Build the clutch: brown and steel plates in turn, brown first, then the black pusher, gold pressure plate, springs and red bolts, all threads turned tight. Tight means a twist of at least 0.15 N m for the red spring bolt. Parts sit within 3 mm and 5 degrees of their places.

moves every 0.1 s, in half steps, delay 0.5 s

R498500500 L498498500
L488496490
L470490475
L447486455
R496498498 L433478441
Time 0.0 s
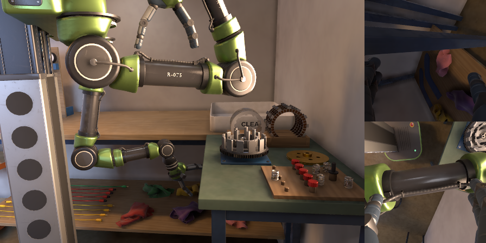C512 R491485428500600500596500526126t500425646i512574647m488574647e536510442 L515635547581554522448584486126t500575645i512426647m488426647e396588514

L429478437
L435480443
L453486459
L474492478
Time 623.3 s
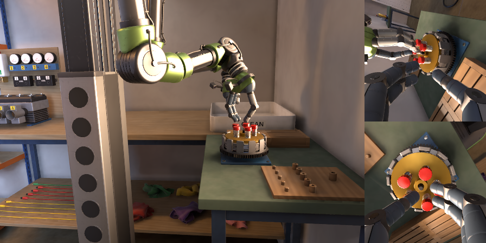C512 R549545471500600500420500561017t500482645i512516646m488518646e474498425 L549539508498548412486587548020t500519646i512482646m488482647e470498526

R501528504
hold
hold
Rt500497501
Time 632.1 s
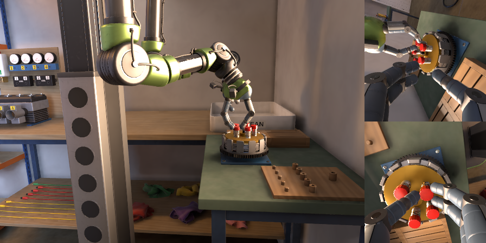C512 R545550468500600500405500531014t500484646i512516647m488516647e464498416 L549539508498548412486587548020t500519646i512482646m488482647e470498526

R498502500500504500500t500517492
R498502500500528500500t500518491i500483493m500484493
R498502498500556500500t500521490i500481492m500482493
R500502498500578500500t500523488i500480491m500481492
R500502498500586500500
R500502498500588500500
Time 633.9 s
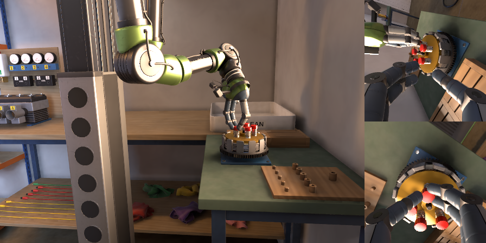C512 R545550466500600500454500589009t500488644i512511645m488516647e473498424 L549539508498548412486587548020t500519646i512482646m488482647e470498526

hold
R498500500500500500500
hold
hold
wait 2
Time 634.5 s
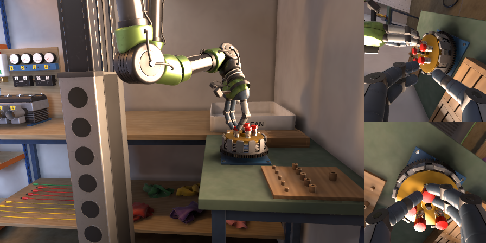C512 R544550466499600500453499588008t500488644i512511645m488516647e473498424 L549539508498548412486587548020t500519646i512482646m488482647e470498526

Rt500512495i500493497m500486495 L497496506t500507500i500492501m500493500
R498498500t500501500i500499500m500498500 L498492514t500516500i500484501m500484500
R502488502500506498500t500499500i500501500m500501500 L498488518t500518500i500481500m500481500
R506474503t500498500i500503500m500502500 L499486520m500486500
R506452503t500497499i500504499m500503499 L499488520
R504438498t500493500i500509500m500507500 L499488520
R497440478500494500500t500484501i500517501m500514500 L498488518m500499500
R490448455500486500500t500479501i500521501m500518500 L498488518
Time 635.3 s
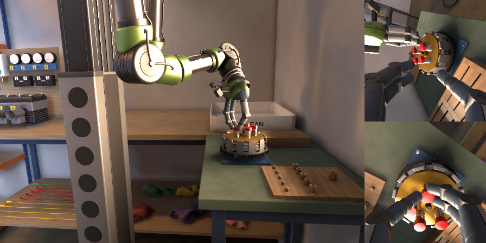C512 R544550466499600500453499588011t500486645i512511646m488518647e473498424 L549538510498548412486587548040t500529646i512473647m488473647e470498525

R485452433500478500500t500483501i500517501m500513500 L498488518
R484448421500474498500 L496486519
R486450421498476498500 L497486521
R487456431498480498500 L498488518
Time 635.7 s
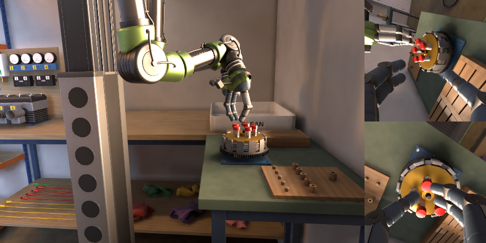C512 R546542467500600501455499589022t500481644i512518646m488522647e474498425 L550536513498548412486587548059t500538646i512462646m488463647e472498525

R492472457498486500500t500499500 L500492512
R495486478 L499496506
hold
hold
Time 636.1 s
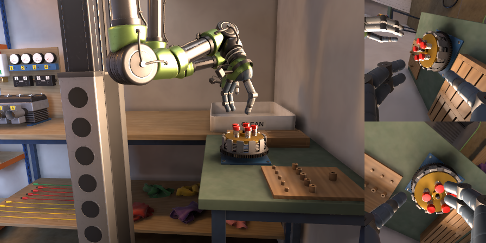C512 R544533456500600501444499583057t500463645i512537647m488537647e468498420 L550534517498548412486587548059t500538646i512462646m488462647e473498525

hold
hold
hold
hold
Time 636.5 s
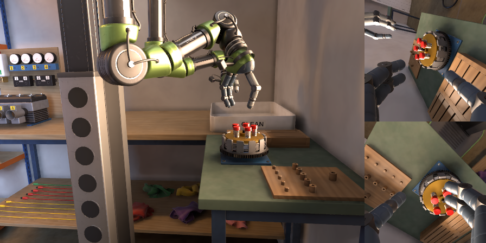C512 R543528448500600500437500578058t500462645i512537647m488537647e463498417 L550533519498548412486587548059t500538646i512462646m488462647e474498526

hold
hold
hold
hold
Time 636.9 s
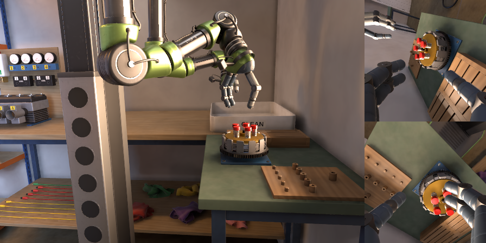C512 R543528448500600500437500578058t500462645i512537647m488537647e463498416 L550533519498548412486587548059t500538646i512462646m488462647e474498526

hold
hold
hold
hold
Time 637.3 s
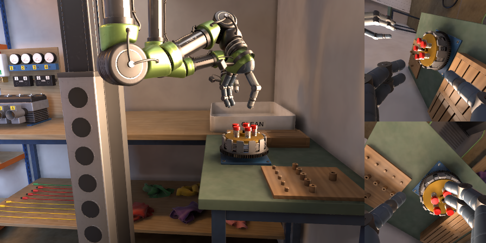C512 R543528448500600500437500578058t500462645i512537647m488537647e463498417 L550533519498548412486587548059t500538646i512462646m488462647e474498526

done
